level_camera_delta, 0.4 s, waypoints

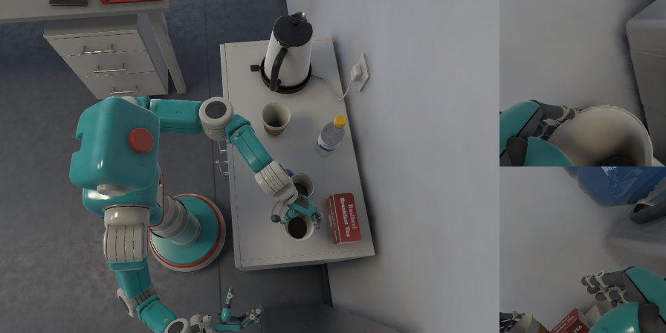R -9 781 -50, 52 -11 85, 86 10 -51, 63, tips 10 -8 81, 14 69 82, 3 70 83, -8 70 80, -19 69 68. L 125 807 120, -2 89 -46, -100 2 9, 63, tips 10 13 79, 14 -71 81, 3 -71 81, -9 -65 81, -19 -65 69. Camera 1018, 0 95 31, 100 0 0

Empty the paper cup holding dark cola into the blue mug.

R500500500500500500500 L535479570508491484495t499492502i500510503m500499500r500502500l500500500
